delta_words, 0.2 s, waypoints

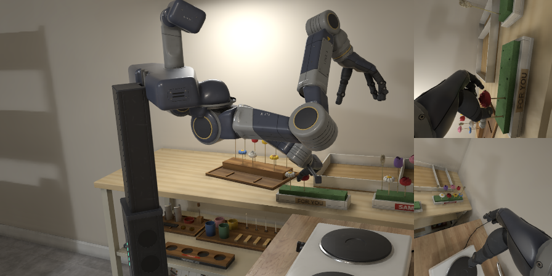R 409 249 1279, 1 100 1, 98 -1 22, 96, tips 15 -12 123, 21 106 124, 4 106 125, -13 107 122, -28 104 102. L 345 627 1705, -23 74 63, -87 14 -48, 33, tips 14 -14 124, 15 -79 125, 7 -45 68, -10 -42 59, -22 -40 53. Base. Camera 743, -2 25 97, 100 7 0

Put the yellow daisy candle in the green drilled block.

R right 0 tipaway 0 L right 1 up 5 near 3 open 1t500500500i500499500m500500505r500501504l501501503 B500500500
